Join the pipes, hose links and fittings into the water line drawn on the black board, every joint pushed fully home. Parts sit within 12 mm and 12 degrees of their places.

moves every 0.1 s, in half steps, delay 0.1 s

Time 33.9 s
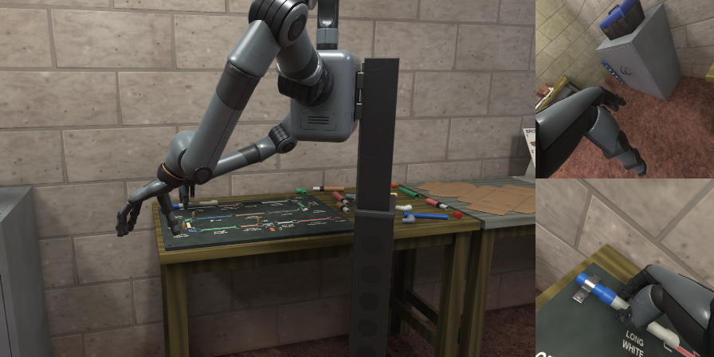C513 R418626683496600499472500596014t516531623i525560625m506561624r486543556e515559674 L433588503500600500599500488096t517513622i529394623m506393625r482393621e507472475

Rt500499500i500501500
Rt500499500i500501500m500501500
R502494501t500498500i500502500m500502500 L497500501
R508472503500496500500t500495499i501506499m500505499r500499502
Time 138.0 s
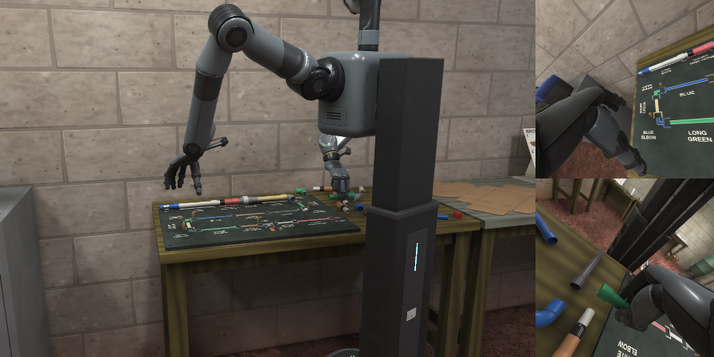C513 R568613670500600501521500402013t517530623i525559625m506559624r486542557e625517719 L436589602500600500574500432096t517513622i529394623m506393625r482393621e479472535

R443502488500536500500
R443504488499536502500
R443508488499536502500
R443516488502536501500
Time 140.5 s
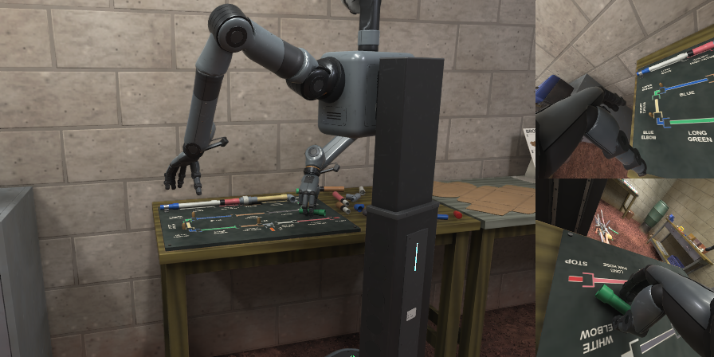C513 R541626665500600500463500407043t517516623i526577625m506575625r487541562e614531715 L436589602500600500574500432096t517513622i529394623m506393625r482393621e479472535

hold
Rr500500502
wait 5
R500496500
R500474500500496500500
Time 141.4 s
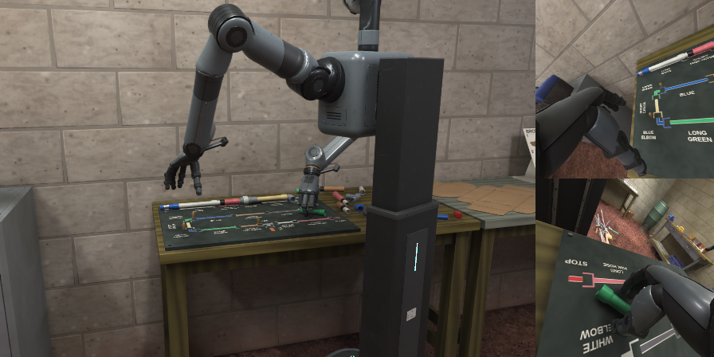C513 R541626665500600500463500407050t517513623i527580625m506580625r487540566e614531715 L436589602500600500574500432096t517513622i529394623m506393625r482393621e479472535

R502450501500488500500
R499448502500478500500
R500460500500468500500
R498476499498464499500
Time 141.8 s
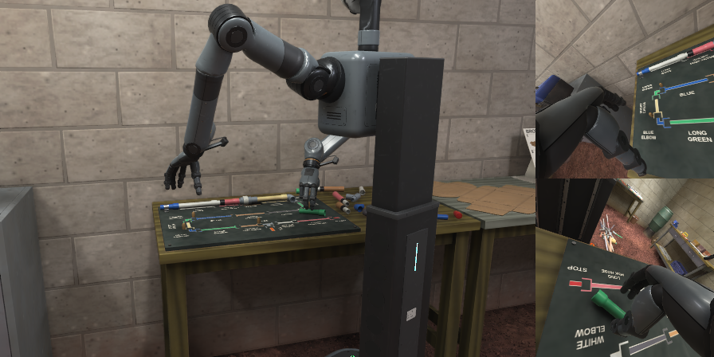C513 R541618665500600500472500404050t517513623i527580625m506580625r487540566e614526717 L436589602500600500574500432096t517513622i529394623m506393625r482393621e479472535

R497488501498464499500
R500494500500462500500
R500498500500462500500
R500500500501462498500
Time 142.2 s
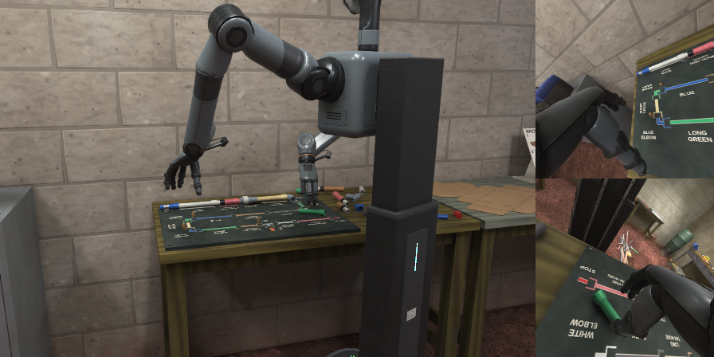C513 R541614665500600500500500400050t517513623i527580625m506580625r487540566e608525718 L436589602500600500574500432096t517513622i529394623m506393625r482393621e479472535

R500500500501462498500
R497500501500464500500
R500500500500464500500
R500500500500462500500
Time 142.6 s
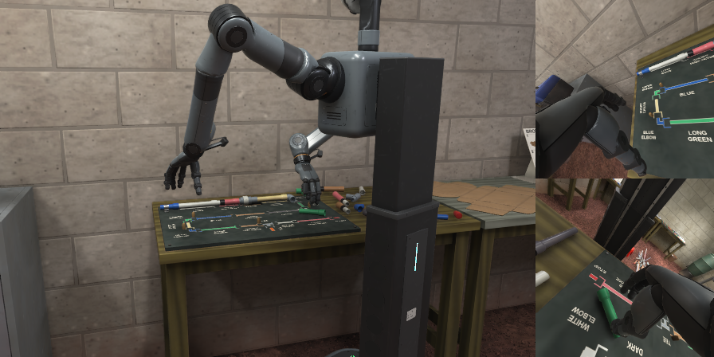C513 R541614665500600500528500404050t517513623i527580625m506580625r487540566e600525716 L436589602500600500574500432096t517513622i529394623m506393625r482393621e479472535

R500500500500462500500
R500500500500464500500
R500500500500464500500
R500500500500462500500
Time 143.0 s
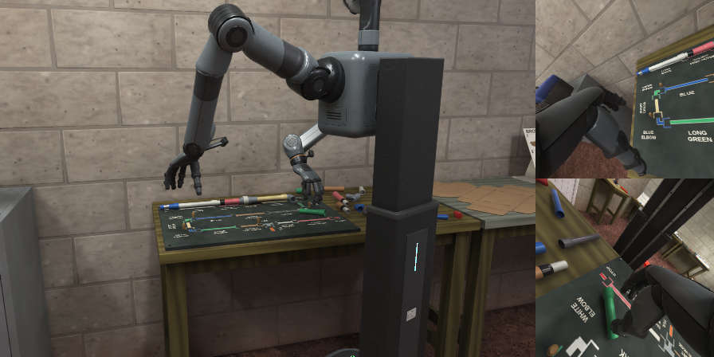C513 R541614665500600500555500416050t517513623i527580625m506580625r487540566e592525714 L436589602500600500574500432096t517513622i529394623m506393625r482393621e479472535

R500500500500462500500
R498498499500464500500
R498500499500464500500
R500500500500464500500
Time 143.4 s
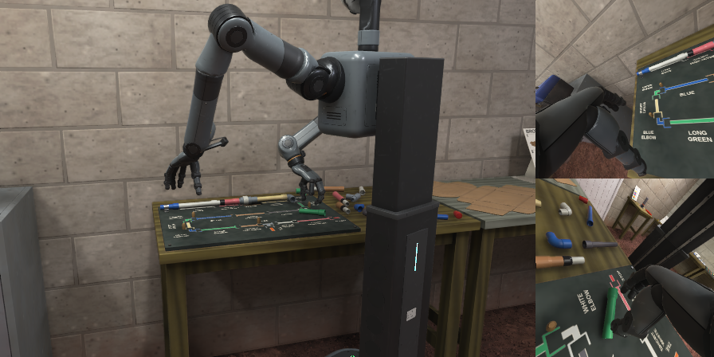C513 R541614665500600500576500435050t517513623i527580625m506580625r487540566e585524712 L436589602500600500574500432096t517513622i529394623m506393625r482393621e479472535

R500500500502466501500
R500498500502478501500
hold
hold
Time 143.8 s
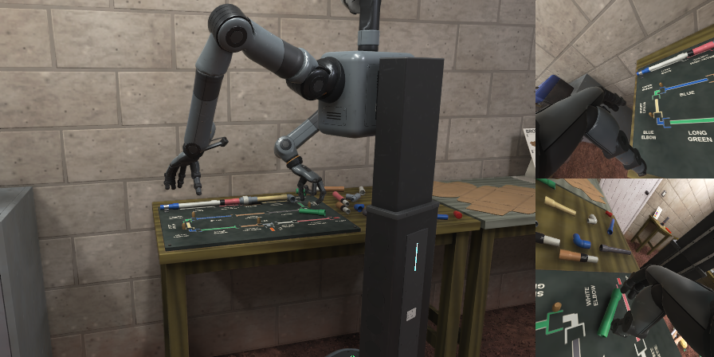C513 R541614665500600500589500455050t517513623i527580625m506580625r487540566e580523710 L436589602500600500574500432096t517513622i529394623m506393625r482393621e479472535

hold
hold
R500500500500484500500
R500500500500468500500
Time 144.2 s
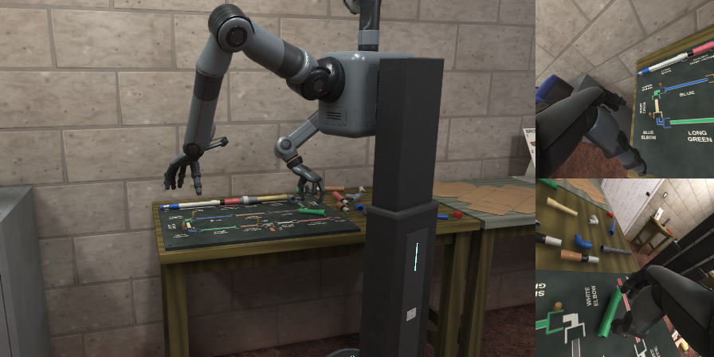C513 R541614665500600500590500456050t517513623i527580625m506580625r487540566e580523710 L436589602500600500574500432096t517513622i529394623m506393625r482393621e479472535

R498500499500464500500
R498500499500464500500
R500500500500462500500
R500500500500462500500
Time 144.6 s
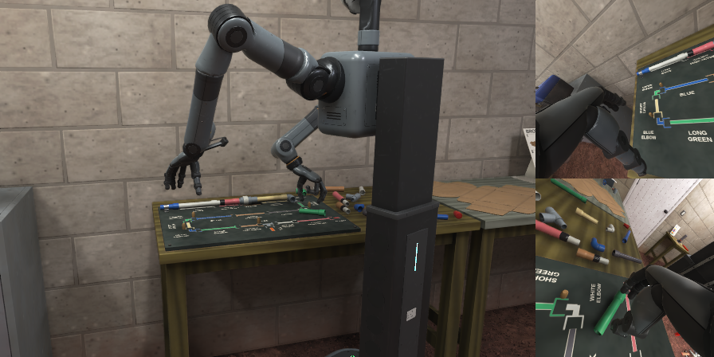C513 R541614665500600500598500480050t517513623i527580625m506580625r487540566e575521707 L436589602500600500574500432096t517513622i529394623m506393625r482393621e479472535

R500500500500462500500
R500500500500462500500
R500498500501464498500
R500500500501464498500
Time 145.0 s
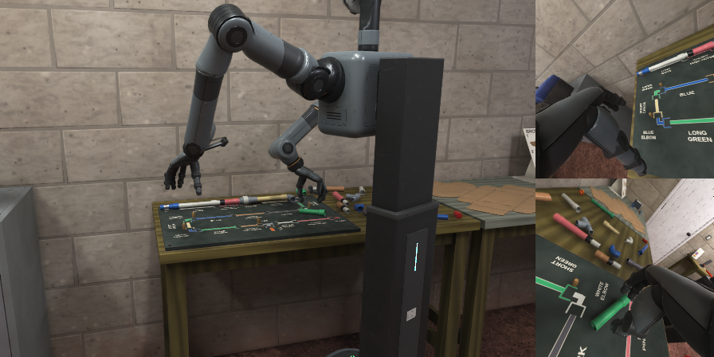C513 R541614665500600500600500510050t517513623i527580625m506580625r487540566e570519704 L436589602500600500574500432096t517513622i529394623m506393625r482393621e479472535

R498500499500462500500
R500500500500464500500
R500498500500464500500
R500498500500462500500
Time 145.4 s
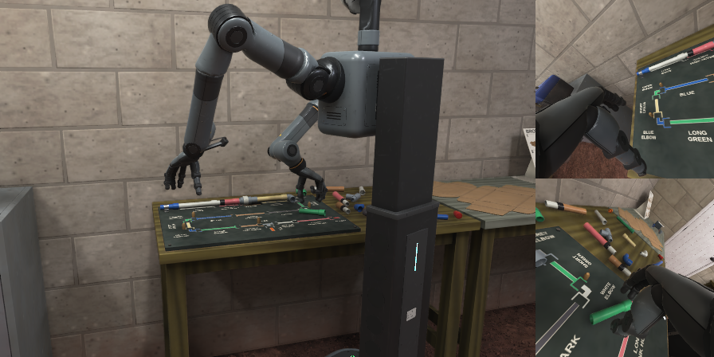C513 R541614665500600500593500537050t517513623i527580625m506580625r487540566e566517702 L436589602500600500574500432096t517513622i529394623m506393625r482393621e479472535

R500500500500462500500
R500500500500464500500
R500500500500464500500
R500500500500462500500
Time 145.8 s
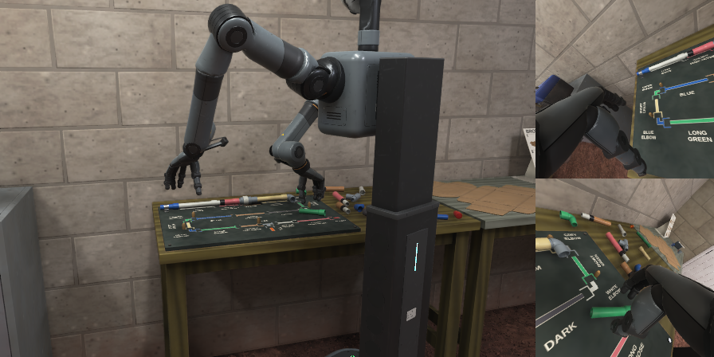C513 R541614665500600500578500562050t517513623i527580625m506580625r487540566e563514700 L436589602500600500574500432096t517513622i529394623m506393625r482393621e479472535

R500500500500462500500
R498500499500464500500
R500500500500466500500
R500498500500466500500
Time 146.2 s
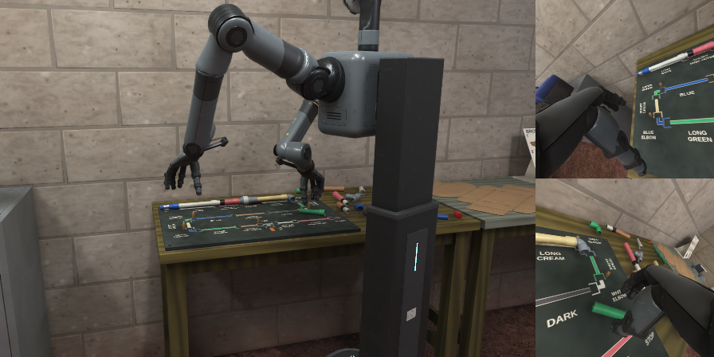C513 R540614665500600500557500582050t517513623i527580625m506580625r487540566e560510698 L436589602500600500574500432096t517513622i529394623m506393625r482393621e479472535

R500500500500474500500
R500500500500482500500
R500500500500488500500
hold
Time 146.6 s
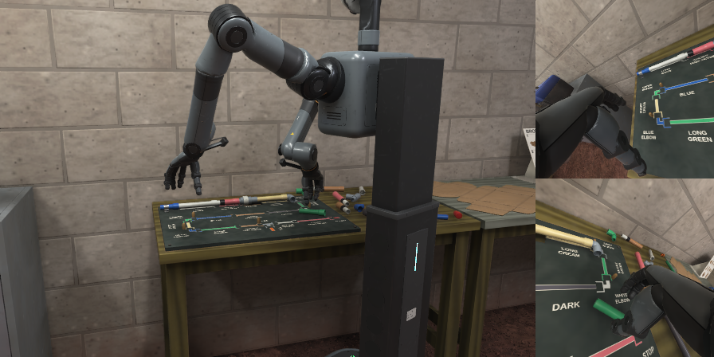C513 R540614665500600500539500592050t517513623i527580625m506580625r487540566e558508696 L436589602500600500574500432096t517513622i529394623m506393625r482393621e479472535

hold
R500500500499500502500
hold
R500500500500500500500
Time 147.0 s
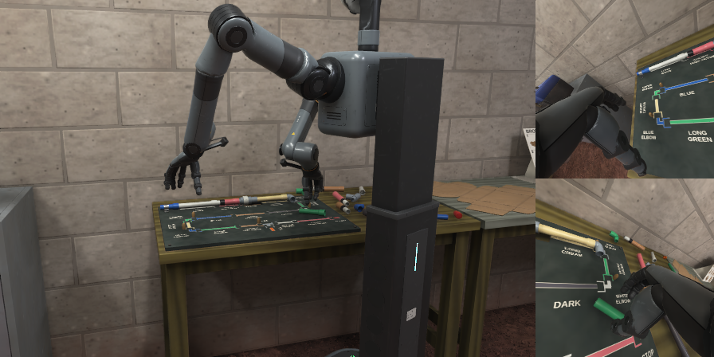C513 R540614665500600500537500593050t517513623i527580625m506580625r487540566e558507696 L436589602500600500574500432096t517513622i529394623m506393625r482393621e479472535

hold
hold
R504514499t500505500i500495500m500495500
R506530500e504528499
R504540501t500505500i500495500m500495500e512544502
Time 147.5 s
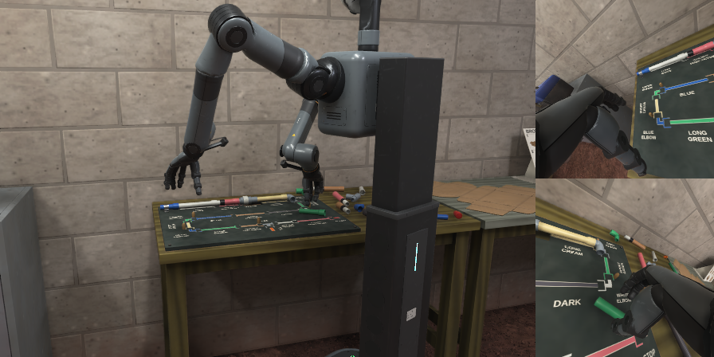C513 R541616664500600500537500593045t517515623i526578625m506577625r487540566e558508696 L436589602500600500574500432096t517513622i529394623m506393625r482393621e479472535

R502540501t500504500i500495500m500495500e511542500
R502534501t500504500i500495500m500495500e508534496
R503526499i500495500m500495500e509530499
R500516500t500504500i500495500m500495500e511522504
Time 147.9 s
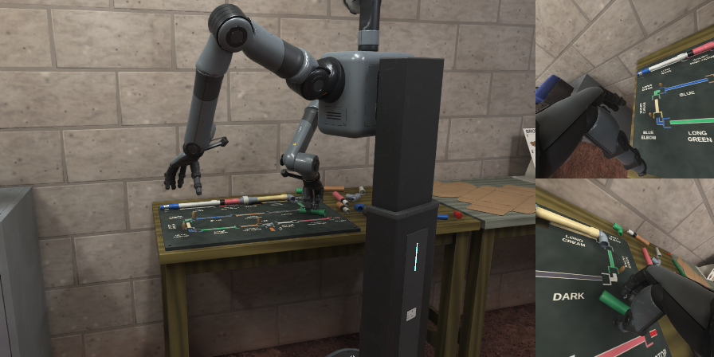C513 R541625665500600500537500593034t517521623i526571625m506571625r487540566e560517696 L436589602500600500574500432096t517513622i529394623m506393625r482393621e479472535

R500510500t500504500i500495500m500495500e511518504
Rt500504500i500495500m500495500
Rt500504500i500495500m500495500
Rt500504500i500495500m500495500
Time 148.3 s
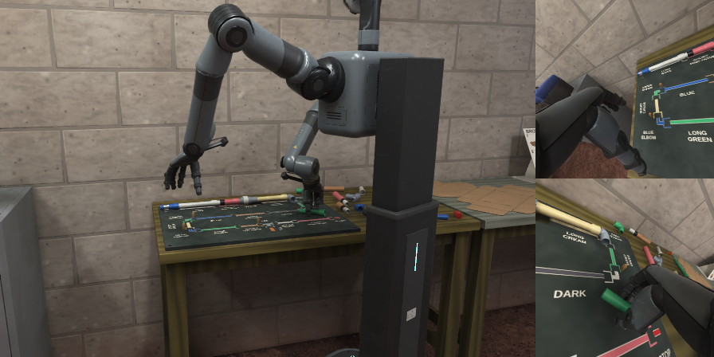C513 R541626665500600500537500593024t517524623i525565625m506565625r487540566e562521696 L436589602500600500574500432096t517513622i529394623m506393625r482393621e479472535

Rt500505500i500495500m500495500
Rt500505500i500495500m500495500
Rt500501500i500495500m500499500
Rt501507498i500497499m500497498
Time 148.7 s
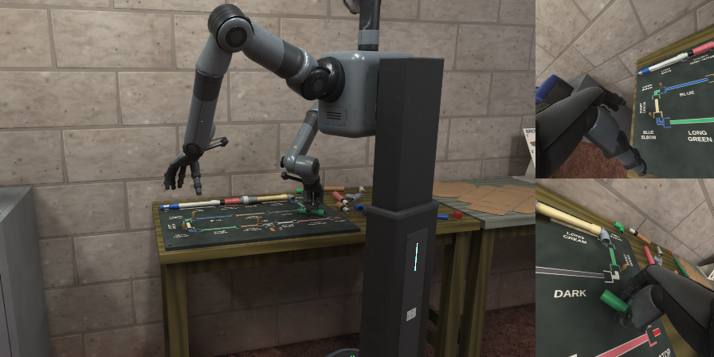C513 R541626665500600500537500593017t517527624i525560625m506560625r487540566e562521696 L436589602500600500574500432096t517513622i529394623m506393625r482393621e479472535

Rt502520494i499492497m500492496r500500498
Rt503531488i499487494m500487493r500500497
Rt504532488i499485494m500485493r500500497
Ri499484494r500500497
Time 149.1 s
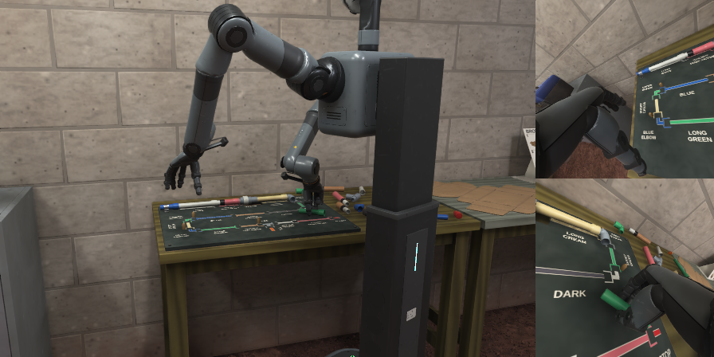C513 R541626665500600500537500593013t516530623i525560624m506559624r487540564e562521696 L436589602500600500574500432096t517513622i529394623m506393625r482393621e479472535

Rt504530488m500484493r500500497
R500496500500502500500r500500497
R501474504500504500500i499484493r500500497
R498450512500510500500
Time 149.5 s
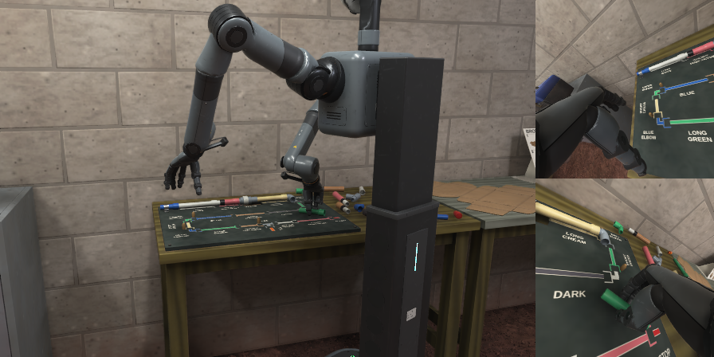C513 R541625665500600500538500593013t516530623i525560625m506559625r487540560e562521696 L436589602500600500574500432096t517513622i529394623m506393625r482393621e479472535

R496444524500520500500m500484492r500501498
R495452532500530500500
R495468538500536500500
R492482542500536500500r500501498
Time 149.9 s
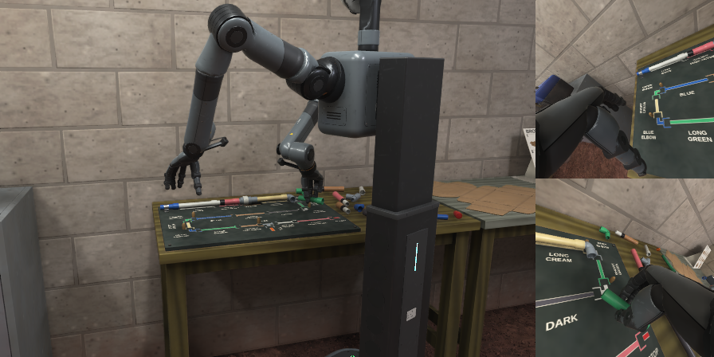C513 R540614670500600500553500584013t516530623i525559624m506559625r487541558e565514702 L436589602500600500574500432096t517513622i529394623m506393625r482393621e479472535

R492492540500536500500
R495496538501536498500
R495498538501536498500
R492500540500536500500
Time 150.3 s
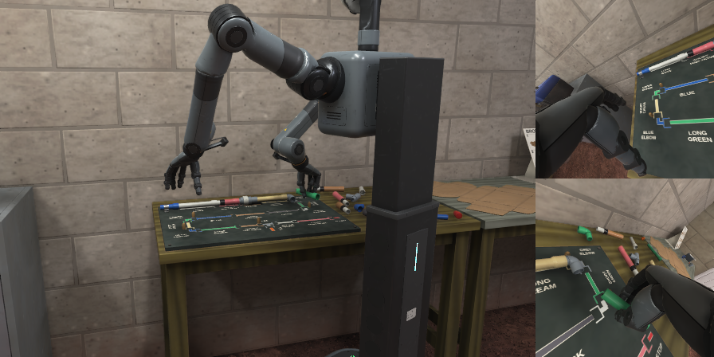C513 R538612679500600500575500566013t516530623i525559624m506559625r487542556e570513706 L436589602500600500574500432096t517513622i529394623m506393625r482393621e479472535

R492502540500536500500
R494502540500536500500
R493504538500534500500
R495510532500532500500
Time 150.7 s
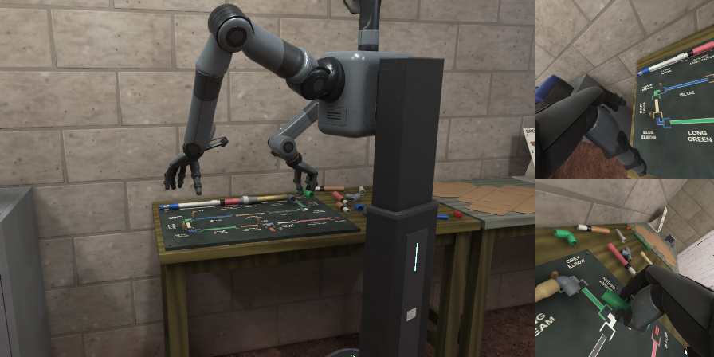C513 R537613688500600500590500543013t516530623i525559624m506559625r487542556e574515709 L436589602500600500574500432096t517513622i529394623m506393625r482393621e479472535

R496522522500522500500
R497528516501514503500
R499522508
R501510504500502500500
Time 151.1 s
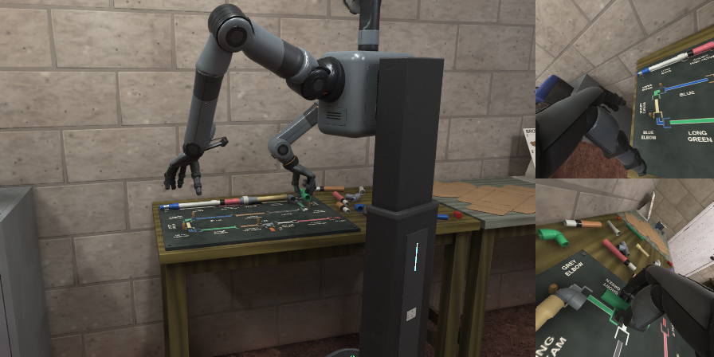C513 R536618693500600500596500528013t516530623i525559624m506559625r487542556e576519709 L436589602500600500574500432096t517513622i529394623m506393625r482393621e479472535

R500504500
hold
hold
R478518501502508501500
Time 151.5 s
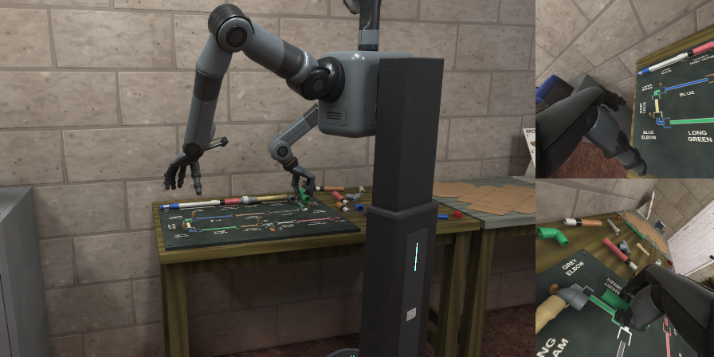C513 R536618693500600500596500528013t516530623i525559624m506559625r487542556e576520708 L436589602500600500574500432096t517513622i529394623m506393625r482393621e479472535

R459534502501514503500
R468534501501510503500
R482526502
R494518500
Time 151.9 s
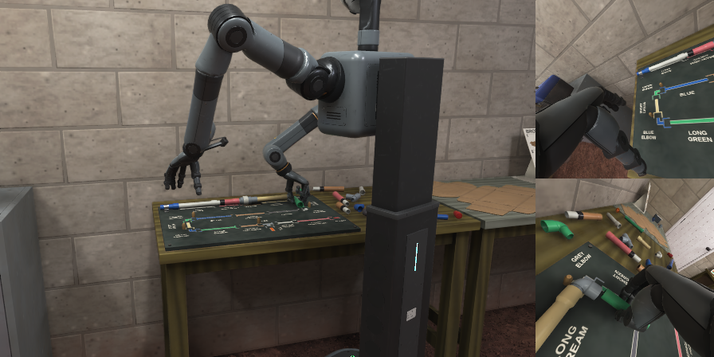C513 R529625693499600501598501521013t516530623i525559624m506559625r487542556e572525703 L436589602500600500574500432096t517513622i529394623m506393625r482393621e479472535

R500510500500500500500
R502504501
hold
hold
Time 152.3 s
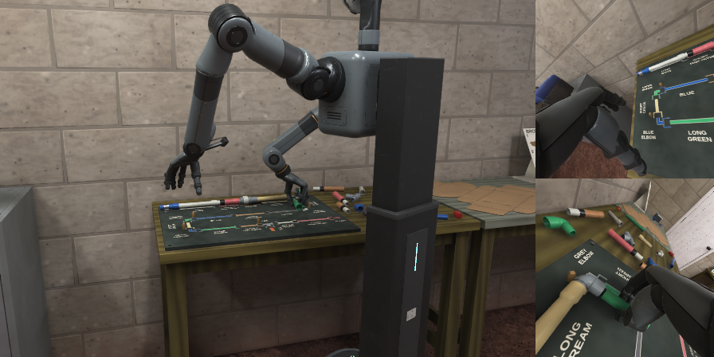C513 R529626693499600501598501521013t516530623i525559624m506559625r487542556e570527701 L436589601500600500574500432096t517513622i529394623m506393625r482393621e479472535

R501500503
R502496507500502500500
R500496511
R499498510
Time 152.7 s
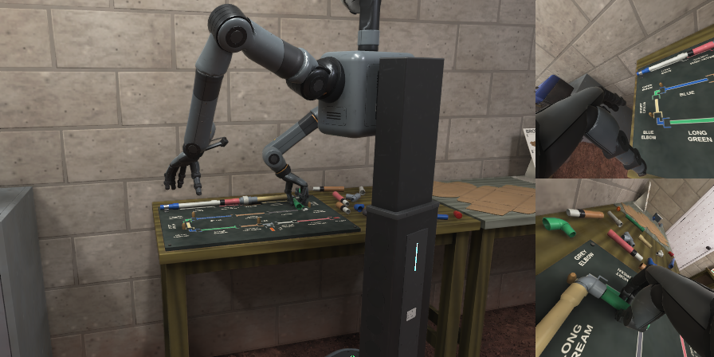C513 R529626694499600501598501521013t516530623i525559624m506559625r487542556e571526702 L436589602500600500574500432096t517513622i529394623m506393625r482393621e479472535

R497498514
R497498516
hold
R501500504
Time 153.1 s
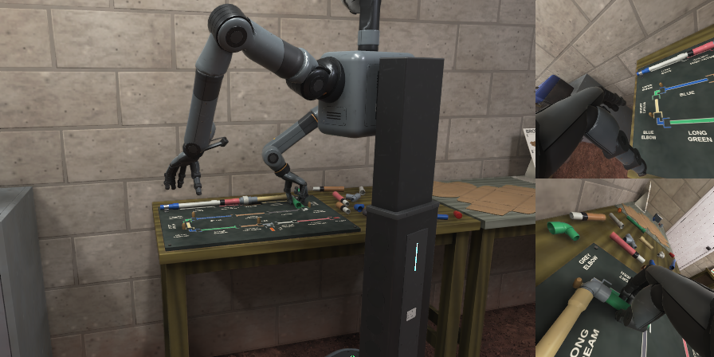C513 R528626697499600501598501521013t516530623i525559624m506559625r487542556e571526702 L436589602500600500574500432096t517513622i529394623m506393625r482393621e479472535

hold
hold
R499500508
R496500518500502500500
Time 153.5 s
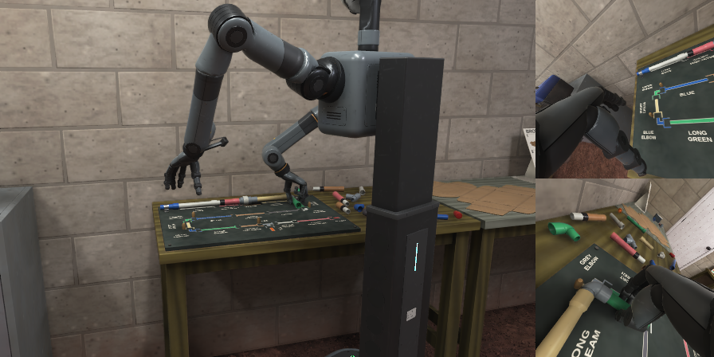C513 R528626698499600501598501521013t516530623i525559624m506559625r487542556e571526702 L436589602500600500574500432096t517513622i529394623m506393625r482393621e479472535

R494500523500506500500t506530487i499485494m500484491r500501500
R493500525500510500500
R491498525500512500500
R489498524500510500500
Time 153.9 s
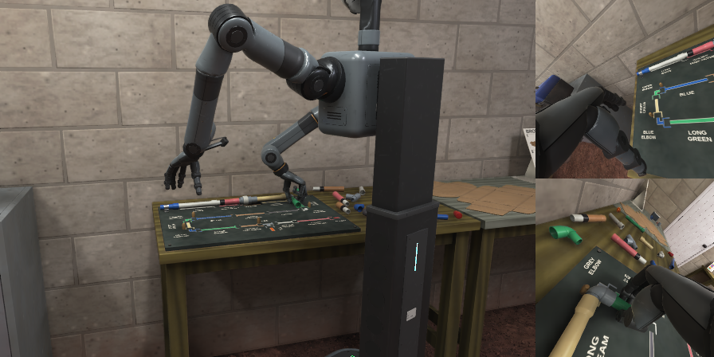C513 R527626701500600500599500516013t514530623i525559624m506560625r486543556e571527701 L436589601500600500574500432096t517513622i529394623m506393625r482393621e479472535

R492498523501506503500
Rt507530488m500483492
hold
R493498521
